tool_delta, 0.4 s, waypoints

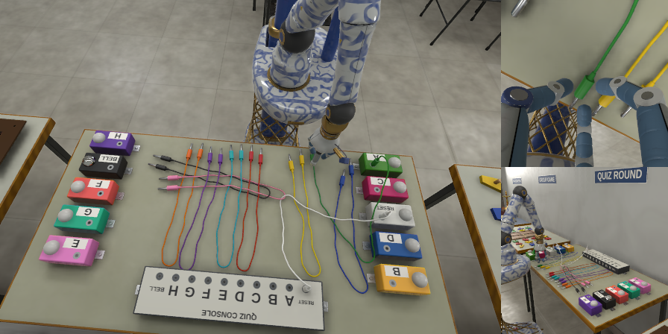R 259 794 496, 1 100 6, -100 1 0, 30, tips 0 -23 146, 20 11 146, -20 11 146. Base. Camera 844, 3 87 49, 100 -3 0

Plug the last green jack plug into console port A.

R486511535499499498501t500501500i499500500m501500500 B500500500
